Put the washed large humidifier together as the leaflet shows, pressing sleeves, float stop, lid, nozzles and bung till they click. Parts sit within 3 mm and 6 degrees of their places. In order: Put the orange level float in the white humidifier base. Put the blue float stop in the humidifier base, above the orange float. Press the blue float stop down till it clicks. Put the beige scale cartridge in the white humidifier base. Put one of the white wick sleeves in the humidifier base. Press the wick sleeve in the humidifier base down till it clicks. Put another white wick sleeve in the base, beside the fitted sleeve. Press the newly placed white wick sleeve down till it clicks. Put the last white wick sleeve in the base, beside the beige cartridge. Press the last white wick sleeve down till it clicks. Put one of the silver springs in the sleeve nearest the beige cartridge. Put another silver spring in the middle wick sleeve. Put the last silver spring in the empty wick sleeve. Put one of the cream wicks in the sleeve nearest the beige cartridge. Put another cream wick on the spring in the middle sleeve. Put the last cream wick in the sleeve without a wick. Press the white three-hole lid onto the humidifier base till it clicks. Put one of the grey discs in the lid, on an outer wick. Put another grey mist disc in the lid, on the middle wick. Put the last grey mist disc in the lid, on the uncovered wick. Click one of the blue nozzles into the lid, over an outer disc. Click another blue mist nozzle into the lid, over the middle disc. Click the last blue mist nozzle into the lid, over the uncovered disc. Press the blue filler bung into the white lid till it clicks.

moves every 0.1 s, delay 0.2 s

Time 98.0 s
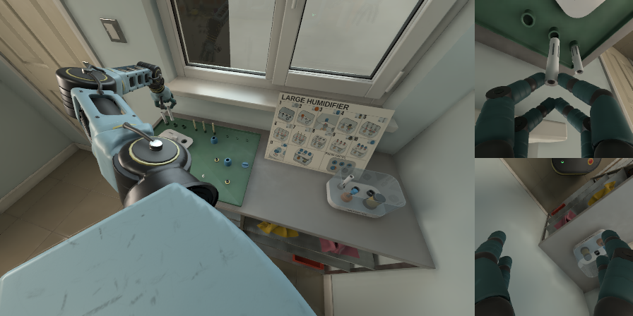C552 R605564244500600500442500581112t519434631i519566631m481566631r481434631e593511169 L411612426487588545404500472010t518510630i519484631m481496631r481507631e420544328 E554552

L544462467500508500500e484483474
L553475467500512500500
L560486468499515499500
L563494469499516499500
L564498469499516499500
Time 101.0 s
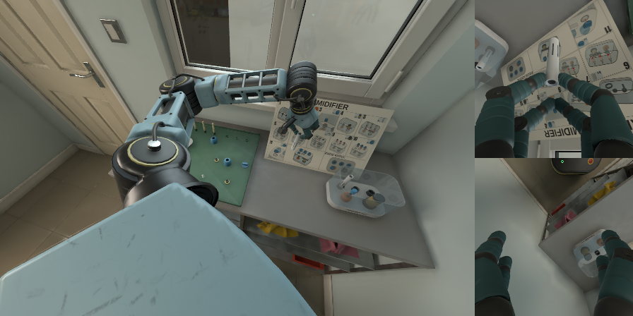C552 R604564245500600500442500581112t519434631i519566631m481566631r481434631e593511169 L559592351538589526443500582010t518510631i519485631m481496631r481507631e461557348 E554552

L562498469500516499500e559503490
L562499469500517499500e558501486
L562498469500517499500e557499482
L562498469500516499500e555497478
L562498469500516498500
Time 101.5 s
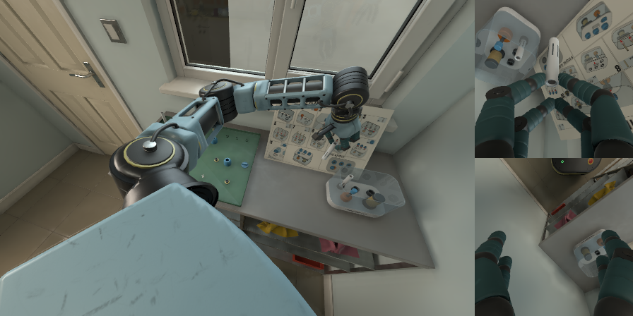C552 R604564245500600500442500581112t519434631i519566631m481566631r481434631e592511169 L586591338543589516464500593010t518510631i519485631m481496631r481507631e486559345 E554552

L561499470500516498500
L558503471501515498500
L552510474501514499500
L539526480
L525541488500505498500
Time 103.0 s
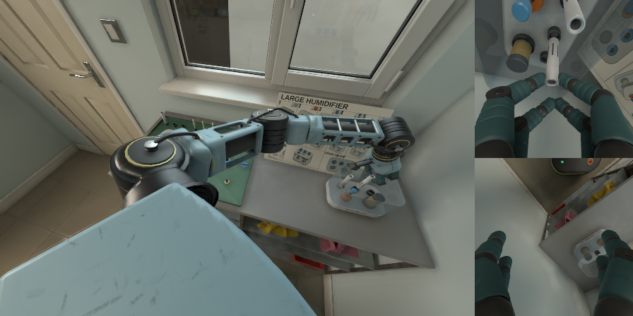C552 R604564244500600500442500581112t519434631i519566631m481566631r481434631e592511169 L620615321547588503493500600010t518510631i519485631m481496631r481507631e518566323 E554552

hold
L497499500
L497499501
hold
hold
L498499500
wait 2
L499503500499500501500
L499506500498500501500
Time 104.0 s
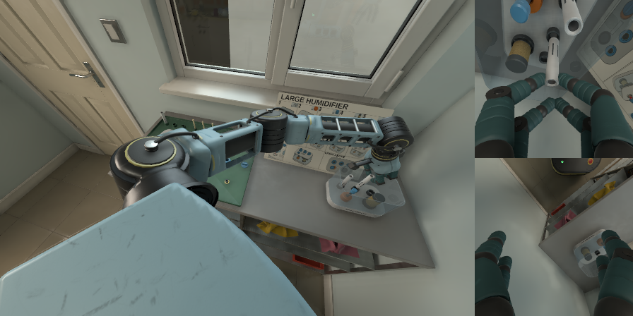C552 R604564244500600500442500581112t519434631i519566631m481566631r481434631e592511169 L620615322547588503493500600010t518510631i519485631m481496631r481507631e517566324 E554552

L499509500
L499510500
L498510500
L498510500
L498507500
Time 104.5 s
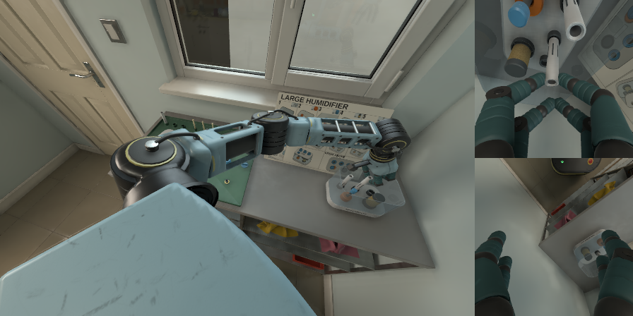C552 R604564244500600500442500581112t519434631i519566631m481566631r481434631e592511169 L620618322546589501493502600010t518510631i519485631m481496631r481507631e518567323 E554552

hold
hold
hold
Lt500495498i500511496m500509495r500491496
L498498500t500498500i500504499m500503499r500497499
L498497500t500501500i500499500m500499500r500501500
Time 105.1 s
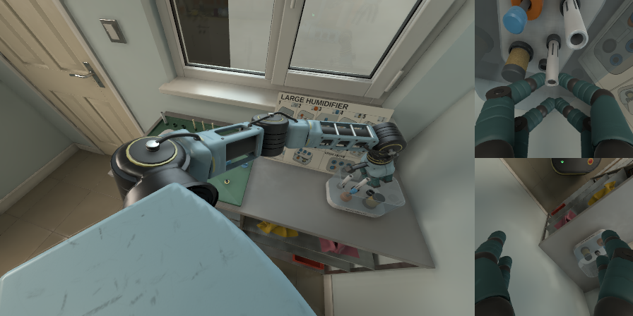C552 R604564244500600500442500581112t519434631i519566631m481566631r481434631e592511169 L620620322546589501493502600010t518510631i519485631m481496631r481507631e518568322 E554552

L498496500t500503500i500497500m500497500r500503500
L499492500t500505500i500495500m500495500r500505500
L498488500t500507500i500492500m500488500r500509500
L498487502t500504500i500496500
L497489504t500502500i500502500m500492500
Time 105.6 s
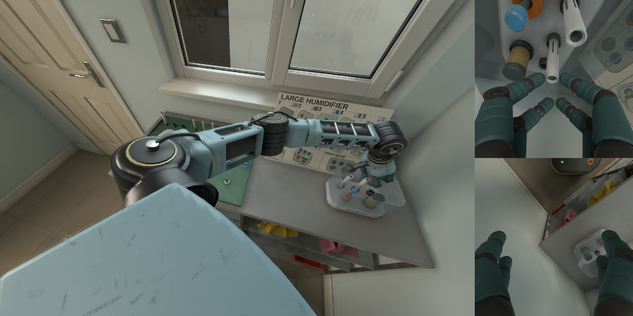C552 R604564244500600500442500581112t519434631i519566631m481566631r481434631e592511169 L620619322546589501493502600018t518515631i519481631m481492631r481511631e518567322 E554552

L497493504r500503500
hold
hold
hold
Lt500495500i500505500m500505500r500495500
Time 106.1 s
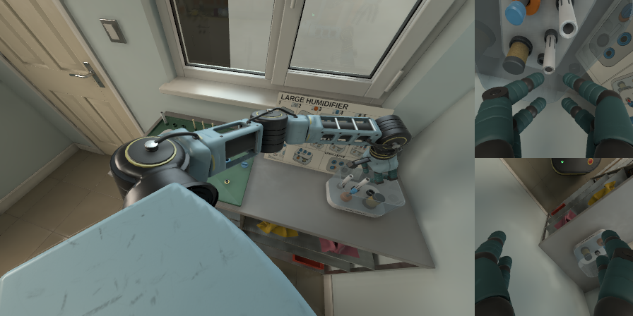C552 R604564244500600500442500581112t519434631i519566631m481566631r481434631e592511169 L620615323546589501493502600021t518518631i519481631m481482631r481518631e517566324 E554552

hold
Lt500495500i500505500m500505500r500495500
Lt500495500i500505500m500505500r500495500
Lt500495500i500505500m500505500r500495500
Lt500495500i500505500m500505500r500495500
Lt500495500i500505500m500505500r500495500
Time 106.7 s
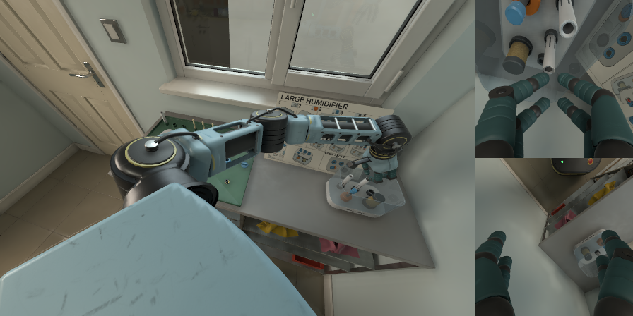C552 R604564244500600500442500581112t519434631i519566631m481566631r481434631e592511169 L620615323546589501493502600007t518511631i519487631m481488631r481512631e517566324 E554552

Lt500495500i500505500m500505500r500495500
Li500505500m500504500r500496500
Lt500496498i500506497m500506497r500494497
Lt500493496i500510495m500511495r500489495
Lt500495498i500506497m500506497r500494497
Lm500506498r500494498
L499501500
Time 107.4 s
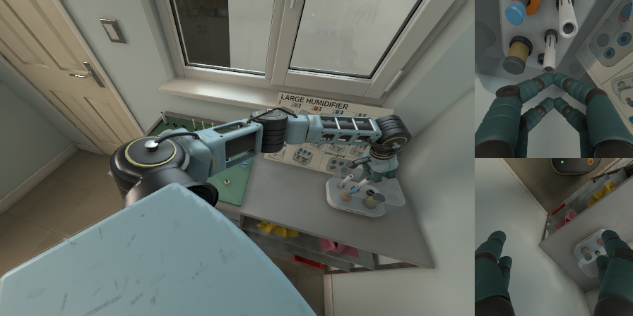C552 R604564244500600500442500581112t519434631i519566631m481566631r481434631e592511169 L620615323546589501493502600000t518505631i519493631m481494631r481506631e517566324 E554552

L499504500t500497499r500495498
L499506500i500505498m500505498
L498507500t500497498
L498507500
L498507500
L498509500t500487493i500519490m500520489r500480489
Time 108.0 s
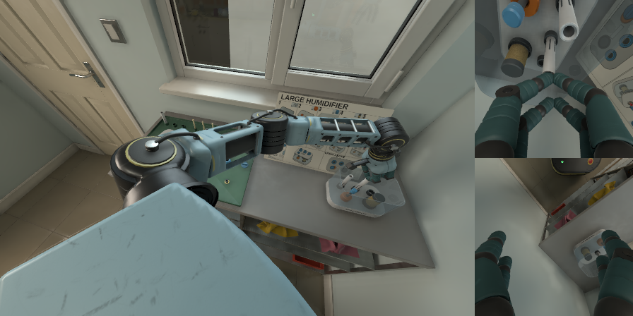C552 R604564244500600500442500581112t519434631i519566631m481566631r481434631e592511169 L620617323546589501493502600000t518505631i519493631m481494631r481506631e517567323 E554552

L498511500t500480488i500528482m500529480r500471480
L499513501t500484491i500522487m500524485r500476485
L499515502t500484492i500522488r500477486
L500500501500500500500t500483491i500523487m500524485r500476485
Lt501482491i500524487m500525484r500475484
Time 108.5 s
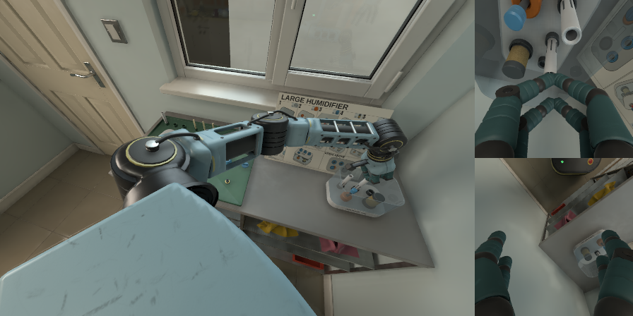C552 R605564245500600500442500581112t519434631i519566631m481566631r481434631e593511170 L621618323547588501493502600000t518505630i519495629m481495631r481505631e519567323 E554552

Lt501481490i500525485m500526483r500474483
L499500501i500526484m500527482r500473482
Lt500481489i500528483m500528481r500472481
Lt500480488i500529481m500529480r500471480
L498499500t500481489i500528482m500528481r500472481
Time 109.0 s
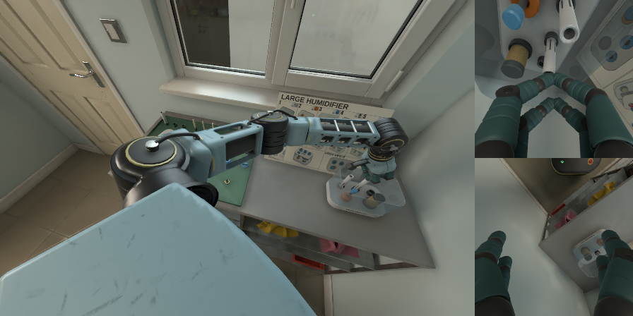C552 R604564245500600500442500581112t519434631i519566631m481566631r481434631e593511169 L620618323546589501493503600000t519504630i519494630m481495631r481505631e518567323 E554552

L498493500t500494495i500513492m500513491r500487491
L497485499t500515500i500489500m500489499r500511499
L496477499t500526501i500475501m500475500r500525500
L491474501500499500500i500475502m500475501r500524501
L479478508500495500500m500482501
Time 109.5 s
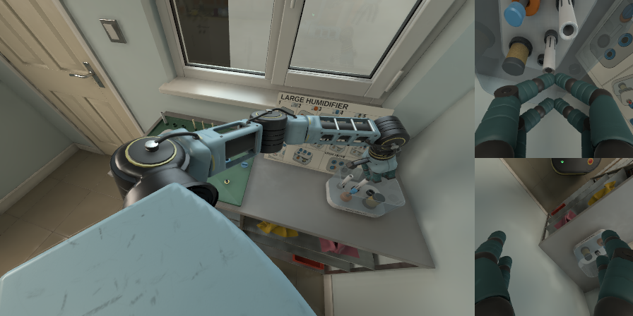C552 R604564244499600500442500581112t519434631i519566631m481566631r481434631e592511169 L620615323547588501493502600004t519512630i519491629m481491630r481509629e517566324 E554552

L467486515500492500500t500505500
L454493521500488499500
L446498525500486499500
L440499527500485499500
L437500528500484500500
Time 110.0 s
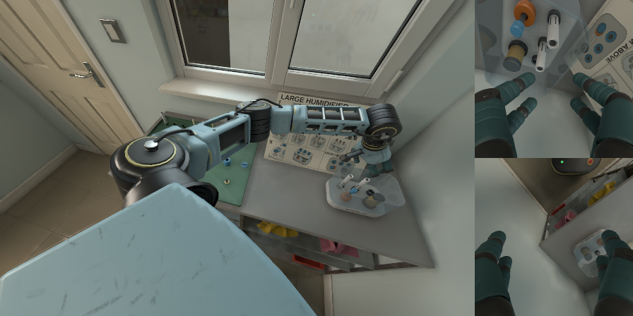C552 R604564244499600500442500581112t519434631i519566631m481566631r481434631e592511169 L609608328547588506483502599045t519531631i519470631m481469631r481530631e509565332 E554552

L435500529500483500500
L434501529500483500500
L433501529500482500500
L433501529501482500500
L433500529501482500500
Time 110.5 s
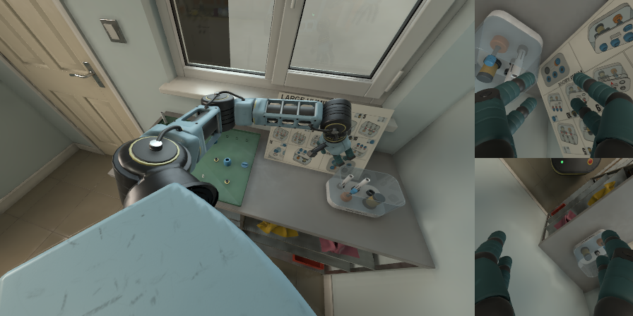C552 R604564244499600500442500581112t519434631i519566631m481566631r481434631e592511169 L583608340546587518461502592045t519531631i519469631m481469631r481531631e485566344 E554552

L433500530501483500500
L433500530500483500500
L433500529500482500500
L434500529500482500500
L434500529501482500500
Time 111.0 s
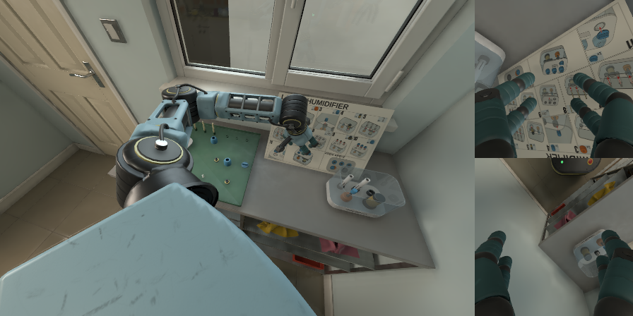C552 R604564245499600500442500581112t519434631i519566631m481566631r481434631e593511169 L556608352541586530439502580045t519531631i519469631m481469631r481531631e460563346 E554552

L434500529501482500500
L433500528501482500500
L433500528501482501500
L434499528501483501500
L434499528501483500500e464471472
